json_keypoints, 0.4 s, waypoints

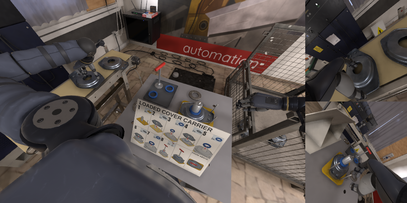R 640 -151 884, 19 30 -93, -29 93 24, 22, tips 15 28 125, 24 65 126, 6 65 126, -10 40 66, -21 39 59. L 270 642 943, 0 0 -100, 27 -96 0, 80, tips 15 1 125, 24 -95 126, 6 -95 125, -10 -40 67, -21 -39 60. Base. Head 38 54. Camera 108 45 1355, 46 36 -81, 62 -79 0
{"right": {"points": [617.4, -187.3, 996.5, 646.1, -170.6, 879.2, 633.7, -131.5, 889.4], "thumb": [14.9, 28.2, 124.6], "index": [23.9, 65.3, 125.7], "middle": [6.3, 65.5, 125.6], "ring": [-9.6, 40.1, 65.8], "little": [-21.0, 38.9, 59.4]}, "left": {"points": [270.4, 641.3, 1062.6, 283.7, 593.5, 942.4, 256.7, 690.1, 942.8], "thumb": [15.3, 0.7, 124.8], "index": [23.7, -94.6, 125.6], "middle": [6.3, -94.7, 125.1], "ring": [-9.8, -40.2, 66.6], "little": [-20.7, -38.9, 59.9]}, "base": [0.0, 0.0, 0.000], "head": [0.664, 0.942]}

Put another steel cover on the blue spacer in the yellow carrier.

{"right": {"points": [617.4, -187.3, 997.0, 646.2, -170.4, 879.8, 633.9, -131.7, 889.9], "thumb": [15.0, 28.2, 124.6], "middle": [6.3, 64.7, 125.6], "little": [-20.9, 38.6, 59.5]}, "left": {"points": [272.6, 634.3, 1030.5, 286.3, 586.2, 910.4, 258.8, 682.8, 910.6], "thumb": [15.5, 0.7, 124.8], "index": [23.8, -95.4, 125.5], "middle": [6.3, -94.9, 125.1], "ring": [-9.9, -40.3, 66.7], "little": [-20.4, -38.9, 59.9]}}
